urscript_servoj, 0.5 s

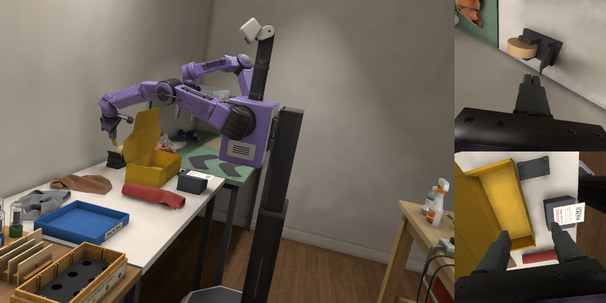R joints 151 34 53 120 -19 -88 -2, 378 -106 312, 0 0 -100, -100 0 0, 65. L joints 108 -9 16 42 42 -58 16, 689 -26 168, 18 -58 -80, 0 81 -59, 2. Torso joints 763. Base. Camera -161 1491 554, 19 -96 -22, -96 -23 17
servoj([2.6413, 0.5874, 0.9242, 2.0910, -0.3332, -1.5288, -0.0368]) # right
rq_move(79) # right
servoj([1.8899, -0.1604, 0.2759, 0.7414, 0.7326, -1.0203, 0.2842]) # left
rq_move(251) # left
set_torso([0.763])
set_base([0.000, 0.000, 0.0000])

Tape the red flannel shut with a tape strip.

servoj([2.6402, 0.5863, 0.9242, 2.0924, -0.3354, -1.5262, -0.0361]) # right
servoj([1.9793, -0.0617, 0.2620, 0.9042, 0.7602, -1.0023, 0.1714]) # left
rq_move(248) # left
set_torso([0.764])
set_base([0.000, 0.000, 0.0002])
